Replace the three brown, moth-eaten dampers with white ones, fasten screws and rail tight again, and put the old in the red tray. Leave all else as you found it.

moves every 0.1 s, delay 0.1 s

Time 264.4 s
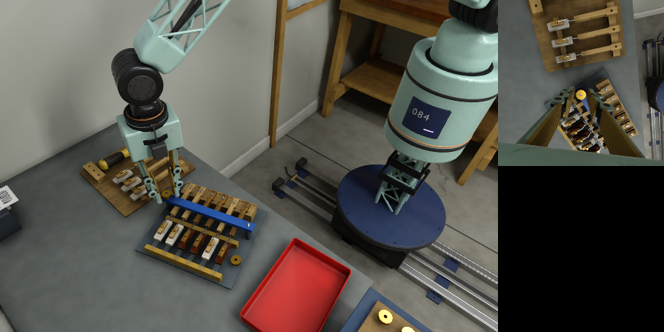C546 R445675395500600500588500548035e530518434

R500500501500536500479
R500500500500521500500
hold
hold
hold
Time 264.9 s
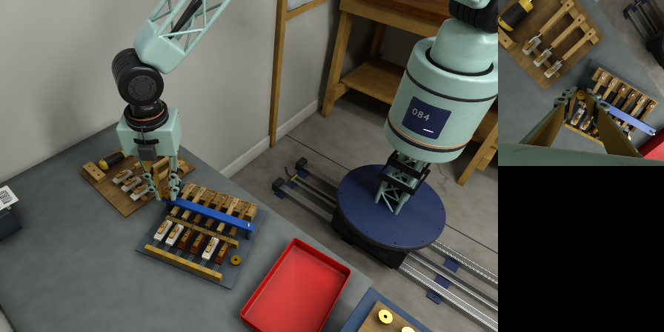C546 R446675395500600500600500500024e530518434

hold
R500500500500496500500
R500500500500481500500
R500500500500466500500
R500500500500461500500
R500500500500460500500
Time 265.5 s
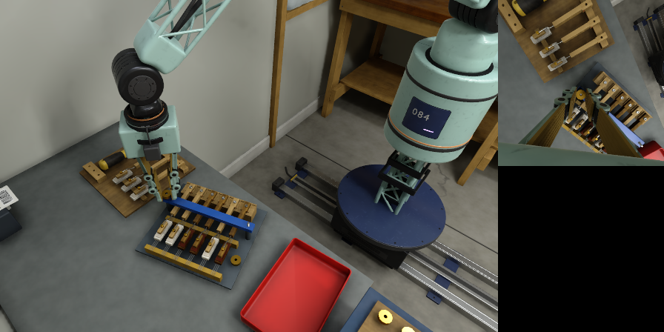C546 R446675395500600500596500528024e530518434

R500500500500460500500
R500500500500460500500
R500500500500460500500
R500500500500460500500
R500500500500460500500
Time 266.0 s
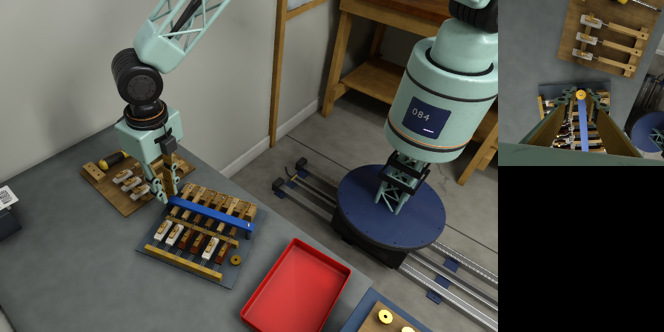C546 R446675395500600500556500583024e530518434

R500500500500460500500
R500500500500461500500
R500500500500461500500
R500500500500460500500
R501500500500460500500
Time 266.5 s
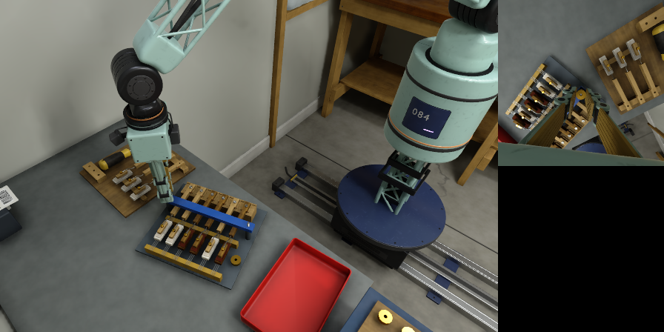C546 R446675395500600500475500597024e530518434

R501500500500460500500
R500500500500460500500
R500500500500460500500
R500500500500460500500
R501500500500460500500
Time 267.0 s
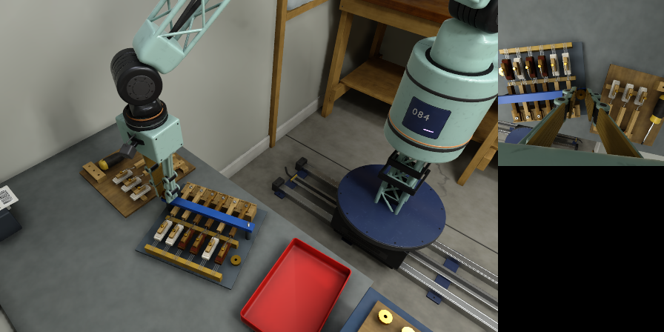C546 R446675395500600500414500551024e530518434

R501500500500460500500
R501500500500460500500
R500500500500461500500
R500500500500461500500
R500500500500460500500
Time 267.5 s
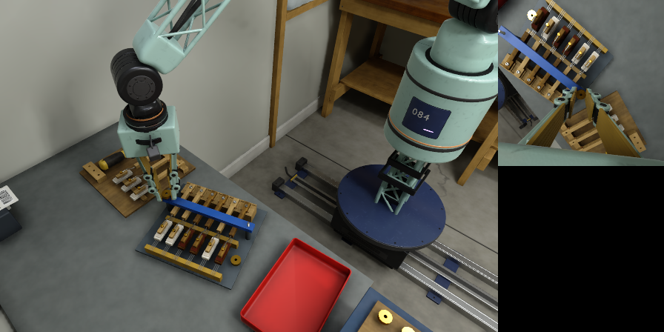C546 R446675395500600500403500477024e530518434

R501500500500460500500
R501500500500460500500
R501500500500460500500
R500500500500460500500
R500500500500460500500
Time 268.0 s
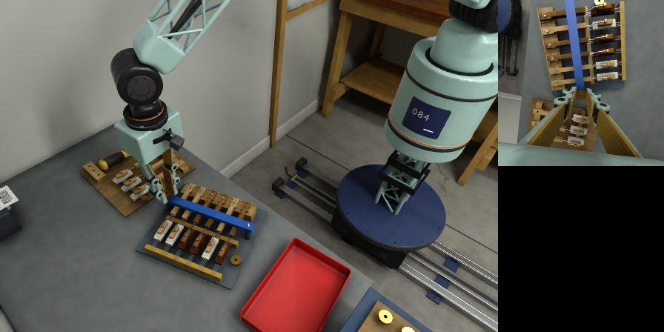C546 R446675395500600500446500416024e530518434

R500500500500460500500
R501500500500460500500
R501500500500466500511
R501500500500481500500
hold
